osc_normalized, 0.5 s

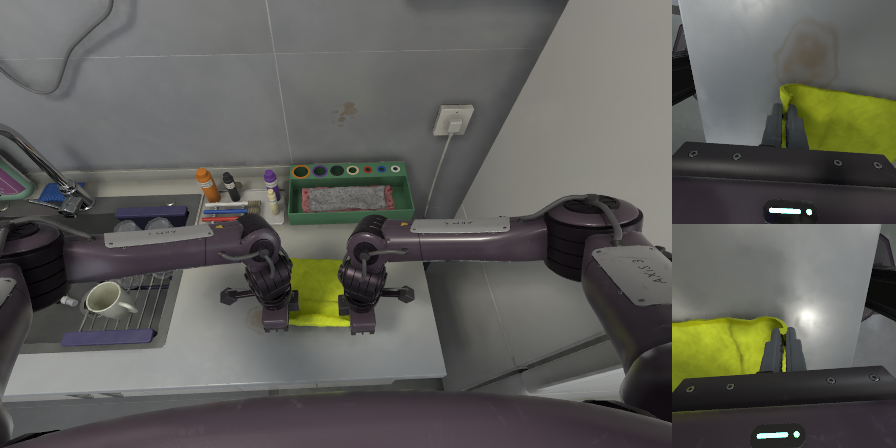R 348 -64 39, -8 0 -100, -100 -1 8, 4. L 362 107 37, -9 1 -100, 100 1 -9, 4. Base. Camera 127 -3 768, 56 -3 -83, -5 -100 0

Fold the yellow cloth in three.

[0.001, 0.004, -0.011, 0.000, 0.000, 0.000, 0.91, -0.003, 0.003, -0.004, 0.000, 0.000, 0.000, 0.91, 0.000, 0.000, 0.000]
